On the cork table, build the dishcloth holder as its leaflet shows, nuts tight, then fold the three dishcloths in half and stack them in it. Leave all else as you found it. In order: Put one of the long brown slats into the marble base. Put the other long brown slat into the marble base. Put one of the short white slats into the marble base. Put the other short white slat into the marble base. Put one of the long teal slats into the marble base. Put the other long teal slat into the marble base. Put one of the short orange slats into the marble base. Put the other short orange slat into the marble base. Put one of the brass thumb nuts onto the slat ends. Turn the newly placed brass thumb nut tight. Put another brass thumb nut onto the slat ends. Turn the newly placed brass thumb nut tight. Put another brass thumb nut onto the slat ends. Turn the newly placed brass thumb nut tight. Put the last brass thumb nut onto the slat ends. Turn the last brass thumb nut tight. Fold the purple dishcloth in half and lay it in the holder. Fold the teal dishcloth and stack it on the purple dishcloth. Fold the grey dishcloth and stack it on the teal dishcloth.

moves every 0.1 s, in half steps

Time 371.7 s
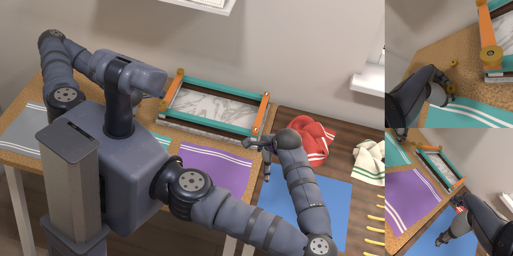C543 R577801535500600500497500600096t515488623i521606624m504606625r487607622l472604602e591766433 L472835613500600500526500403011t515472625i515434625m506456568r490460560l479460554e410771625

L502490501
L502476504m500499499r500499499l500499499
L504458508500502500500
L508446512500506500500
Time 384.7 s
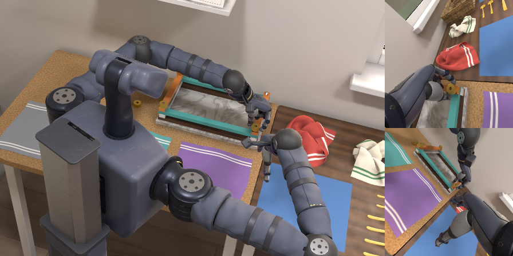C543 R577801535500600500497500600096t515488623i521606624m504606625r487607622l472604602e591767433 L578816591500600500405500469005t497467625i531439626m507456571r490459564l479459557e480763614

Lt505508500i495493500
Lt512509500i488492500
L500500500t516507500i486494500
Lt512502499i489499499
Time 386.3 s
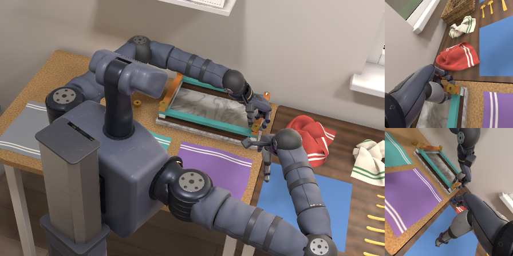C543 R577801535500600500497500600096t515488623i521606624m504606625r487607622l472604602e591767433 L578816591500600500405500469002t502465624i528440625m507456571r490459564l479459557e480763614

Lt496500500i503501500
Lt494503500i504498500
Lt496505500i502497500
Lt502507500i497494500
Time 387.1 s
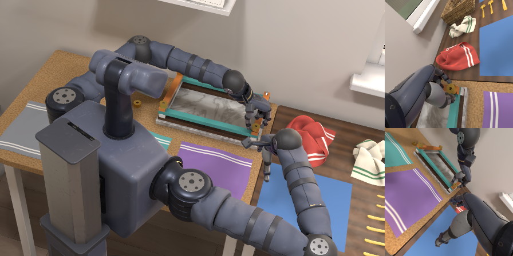C543 R577801535500600500497500600096t515488623i521606624m504606625r487607622l472604602e591767433 L578816591500600500405500469017t512475625i516431626m507456571r490459564l479459557e479763614

Lt504487497i498513497
Lt503481496i502518496
Lt498484496i502517495
Lt498484496i503517495
Lt498484496i504517495
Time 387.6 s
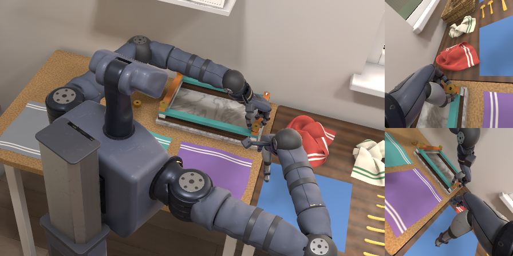C543 R577801535500600500497500600096t515488623i521606624m504606625r487607622l472604602e591767433 L578816591500600500405500469010t512471624i515435625m507456571r490459564l479459557e480763614

Lt498483496i505517495
Lt498482496
Lt499481496i503518494
Lt500481497i502519495
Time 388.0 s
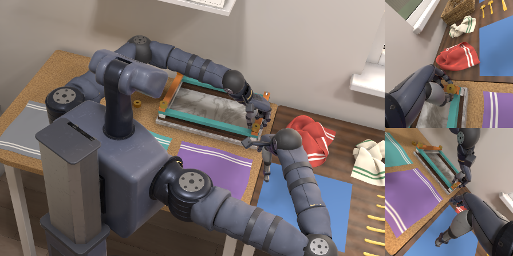C543 R577801535500600500497500600096t515488623i521606624m504606625r487607622l472604602e591767433 L578816591500600500405500469008t507469624i521436626m507456571r490459564l479459557e480763614

Lt502480497
Lt504481497i499519494
Lt496499500i503503499
Lt495503500i504500499
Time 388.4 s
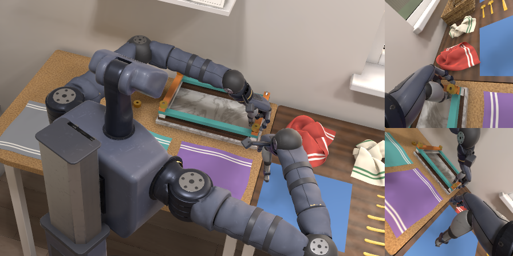C543 R577801535500600500497500600096t515488623i521606624m504606625r487607622l472604602e591767433 L578816591500600500405500469000t500463624i529440626m507456571r490459564l479459557e480763614

Lt496505500i503499499
Lt500506500i499496500
Lt507508500i493493500
Lt514509500i487492500
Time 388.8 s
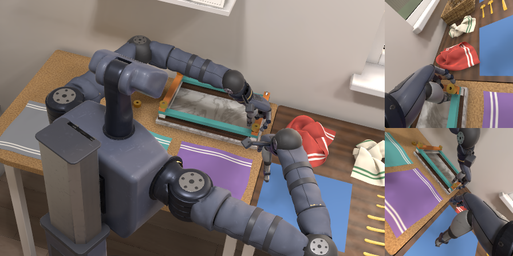C543 R577801535500600500497500600096t515488623i521606624m504606625r487607622l472604602e591767433 L578816591500600500405500469009t499470624i529435625m507456571r490459564l479459557e480763614

Lt515507500i486494500
Lt511500500i491501500
Lt506491498i497510498
Lt503483496i501518496
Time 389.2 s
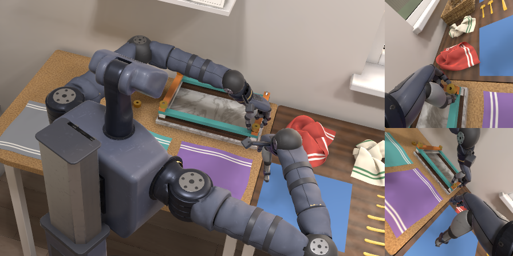C543 R577801535500600500497500600096t515488623i521606624m504606625r487607622l472604602e591767433 L578816591500600500405500469014t514473624i516433625m507456571r490459564l479459557e480763614

Lt498482496i502518496
hold
Lt498483496i503516495
Lt499483496i504517495
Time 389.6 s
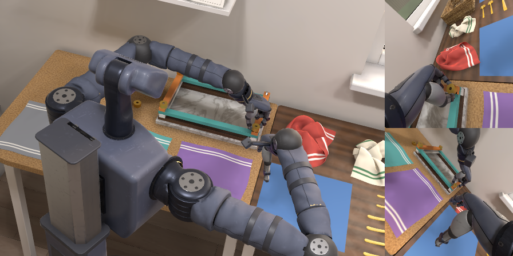C543 R577801535500600500497500600096t515488623i521606624m504606625r487607622l472604602e591767433 L578816591500600500405500469010t511471624i516435626m507456571r490459564l479459557e480763614

Lt499482496i505517494
Lt499481496i504518494
Lt501481496
Lt503481497i501518494
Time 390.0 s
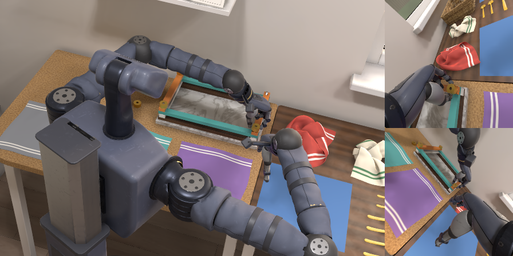C543 R577801535500600500497500600096t515488623i521606624m504606625r487607622l472604602e591767433 L578816591500600500405500469005t504467624i523437625m507456571r490459564l479459557e480763614

Li499518495
L498500499t497499501i504504500
Lt496502501i503501500
Lt496504500i505499499
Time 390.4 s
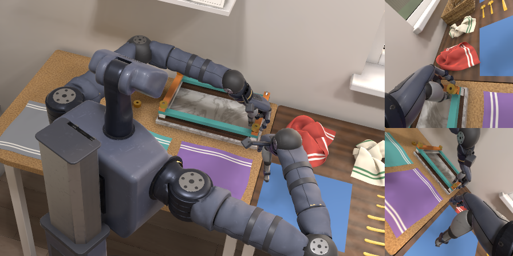C543 R577801535500600500497500600096t515488623i521606624m504606625r487607622l472604602e591767433 L578816591500600500405500469002t499465625i529439626m507456571r490459564l479459557e480763614

Lt499504500i502498499
Lt504507500i496494500
Lt511509500i489492500
Lt515508500i485493500
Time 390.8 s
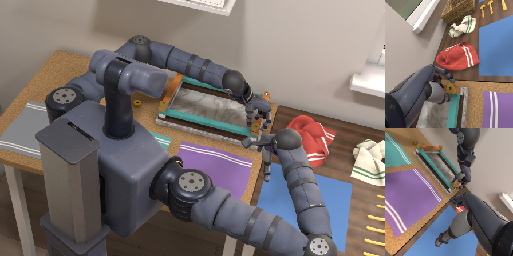C543 R577801535500600500497500600096t515488623i521606624m504606625r487607622l472604602e591767433 L578816591500600500405500469011t502471625i527434625m507456571r490459564l479459557e480764614

Lt512504500i488498500
Lt508495499i494506499
Lt504486497i499515497
Lt503481496i502518496
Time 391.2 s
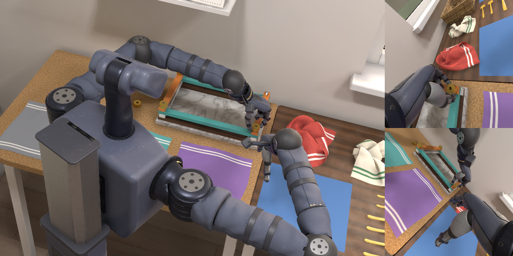C543 R577801535500600500497500600096t515488623i521606624m504606625r487607622l472604602e591767433 L578816591500600500405500469012t514472624i515434625m507456571r490459564l479459557e480764614

Lt498483496i503517496
hold
Lt498483496i504517495
Lt499482495
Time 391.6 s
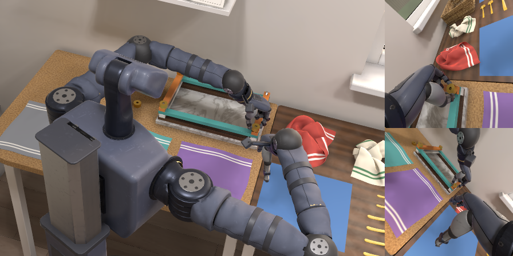C543 R577801535500600500497500600096t515488623i521606624m504606625r487607622l472604602e591767433 L578816591500600500405500469010t511471624i517435626m507456571r490459564l479459557e479763614

Lt499481496i504518494
Lt500480496
Lt501480497i501518494
Lt503481497i499518494
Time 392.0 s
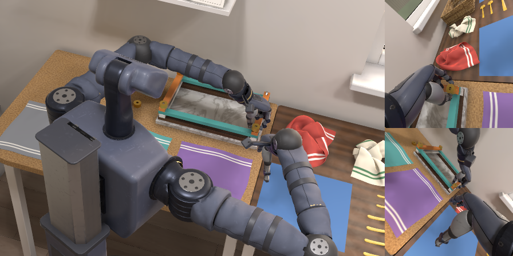C543 R577801535500600500497500600096t515488623i521606624m504606625r487607622l472604602e591767433 L578816591500600500405500469005t503467624i524438625m507456571r490459564l479459557e480764614

Lt505482497
Lt497500500i504502500
Lt495503500i505499500
Lt496504500i504498500
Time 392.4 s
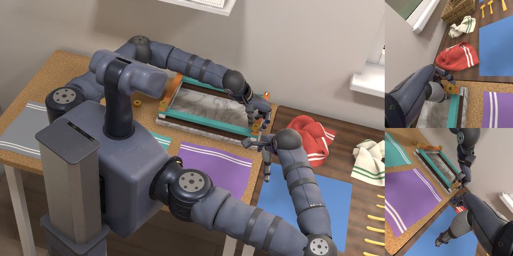C543 R577801535500600500497500600096t515488623i521606624m504606625r487607622l472604602e591767433 L578816591500600500405500469003t499466624i530440626m507456571r490459564l479459557e480763614

Lt501506500i499495500
Lt509508500i492492500
Lt514509500i486492500
Lt514507500i487495500
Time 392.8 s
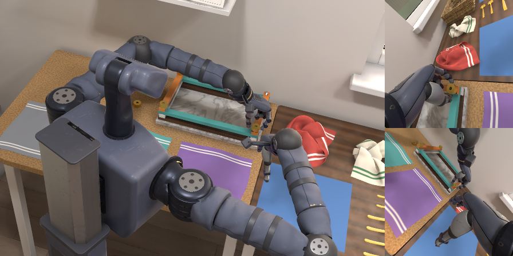C543 R577801535500600500497500600096t515488623i521606624m504606625r487607622l472604602e591767433 L578816591500600500405500469014t505473625i524432625m507456571r490459564l479459557e479763614

Lt509499499i492503499
Lt505488498i498512498
Lt503481496i501518496
Lt498483496i502517496
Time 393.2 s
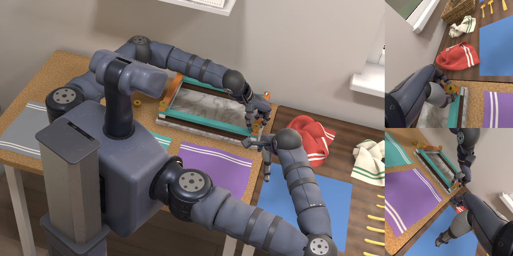C543 R577801535500600500497500600096t515488623i521606624m504606625r487607622l472604602e591767433 L578816591500600500405500469011t514471624i516435625m507456571r490459564l479459557e479764614

hold
Lt497484496i503516495
Lt498483496i504517495
Lt499482496i504517494
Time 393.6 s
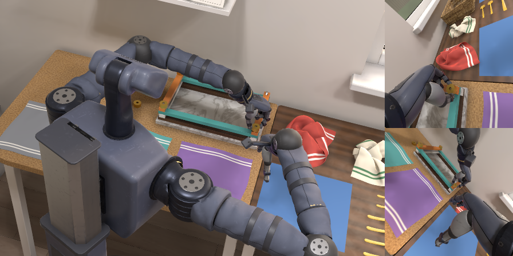C543 R577801535500600500497500600096t515488623i521606624m504606625r487607622l472604602e591767433 L578816591500600500405500469009t510470624i518436625m507456571r490459564l479459557e480763614

Lt500481496i504517494
Lt501481497i502518495
Lt502481497i501518495
Li499518495
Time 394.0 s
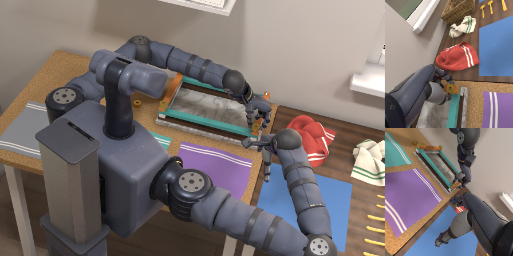C543 R577801535500600500497500600096t515488623i521606624m504606625r487607622l472604602e591767433 L578816591500600500405500469004t503466624i526439626m507456571r490459564l479459557e480763614

Lt496499500i503503500
Lt495502500i503499499
Lt495504500i503497499
Lt499505500i501496499
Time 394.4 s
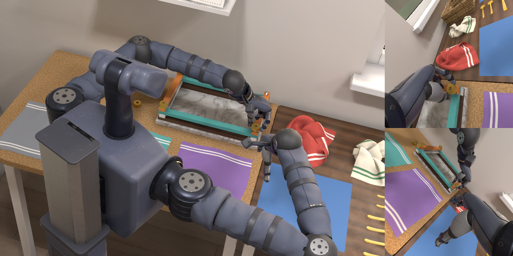C543 R577801535500600500497500600096t515488623i521606624m504606625r487607622l472604602e591767433 L578816591500600500405500469003t498466624i531439625m507456571r490459564l479459557e480763614

L500500500t506508500i495493500
Lt512509500i488492500
Lt515507500i485494500
Lt511502500i489499500
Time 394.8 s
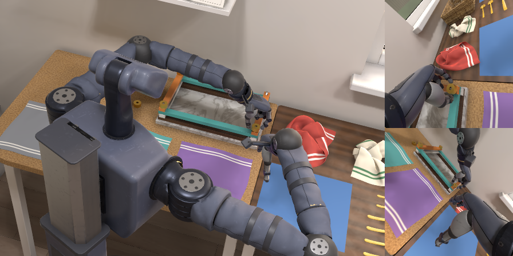C543 R577801535500600500497500600096t515488623i521606624m504606625r487607622l472604602e591767433 L578816591500600500405500469016t508475624i520431625m507456571r490459564l479459557e480764614

Lt506492499i495508499
Lt503484497i500516497
Lt502482496i502518496
Lt498484496i503517496
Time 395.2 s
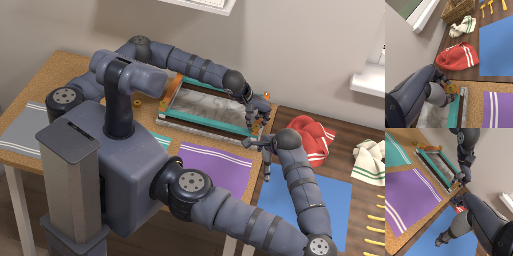C543 R577801535500600500497500600096t515488623i521606624m504606625r487607622l472604602e591767433 L578816591500600500405500469010t514471624i515435625m507456571r490459564l479459557e480764614

hold
Lt498483496i504517495
Lt498482496i504517495
Lt498481496i504517494
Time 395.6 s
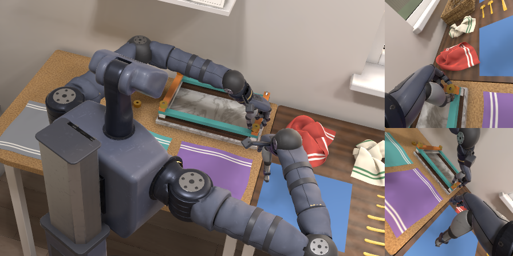C543 R577801535500600500497500600096t515488623i521606624m504606625r487607622l472604602e591767433 L578816591500600500405500469009t510470625i518436626m507456571r490459564l479459557e480764614

Lt499481496i503518494
Lt501480496i502518494
Lt503481497i500518495
Lt505482497i498518494
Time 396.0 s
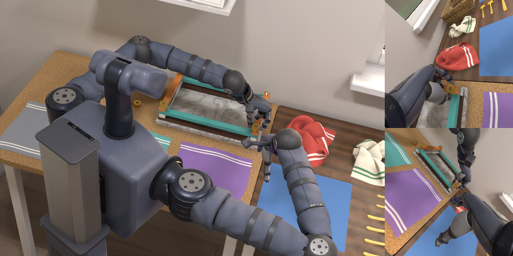C543 R577801535500600500497500600096t515488623i521606624m504606625r487607622l472604602e591767433 L578816591500600500405500469003t503466624i527439626m507456571r490459564l479459557e480763614

Lt496500500i504502500
Lt494503500i504499500
Lt496504500i503497500
Lt502507500i497494500
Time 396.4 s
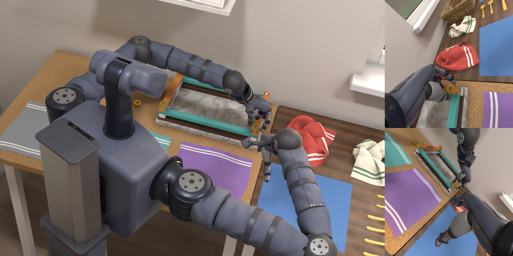C543 R577801535500600500497500600096t515488623i521606624m504606625r487607622l472604602e591767433 L578816591500600500405500469005t497468625i531439626m507456571r490459564l479459557e480764614

Lt510508500i491492500
L500500500t515508500i486493500
Lt513504500i487497500
Lt508497499i492504499
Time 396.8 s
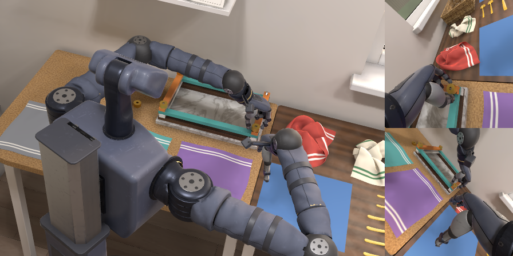C543 R577801535500600500497500600096t515488623i521606624m504606625r487607622l472604602e591767433 L578817591500600500405500469017t511475625i518431626m507456571r490459564l479459557e480764614

Lt504487497i498513497
Lt503482496i502518496
Lt499483496i503517495
Lt498484496
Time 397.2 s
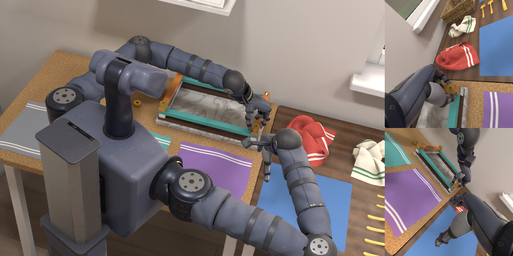C543 R577801535500600500497500600096t515488623i521606624m504606625r487607622l472604602e591767433 L578817591500600500405500469010t513471624i516435625m507456571r490459564l479459557e480764614

Lt498483496i503517495
Lt498483496i504517495
Lt498482496i504517495
Lt499481496i504518494
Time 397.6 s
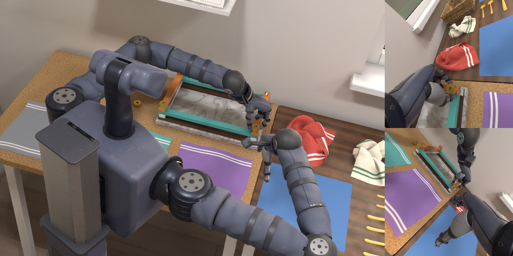C543 R577801535500600500497500600096t515488623i521606624m504606625r487607622l472604602e591767433 L578816591500600500405500469009t508470624i521436626m507456571r490459564l479459557e480764614

Lt500480496i502519494
Lt502480497
Lt504481497i498519494
Lt497499500i503503500
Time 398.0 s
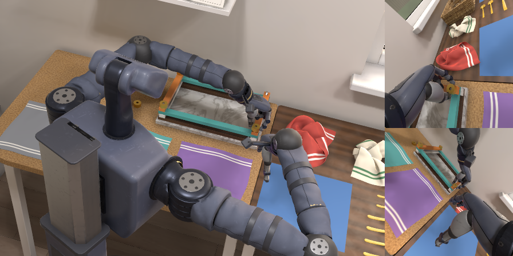C543 R577801535500600500497500600096t515488623i521606624m504606625r487607622l472604602e591767433 L578816591500600500405500469001t501464624i528439626m507456571r490459564l479459557e480764614

Lt495502500i504500500
Lt496504500i503499499
Lt500506500i500496499
Lt507508500i493493500
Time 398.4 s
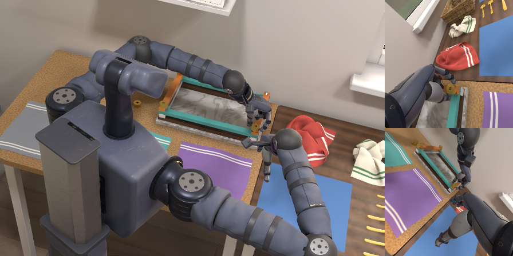C543 R577801535500600500497500600096t515488623i521606624m504606625r487607622l472604602e591767433 L578817591500600500405500469007t498469624i531437625m507456571r490459564l479459557e480764614

Lt513509500i487492500
Lt515507500i486494500
Lt511500500i491501500
Lt506490498i497510498
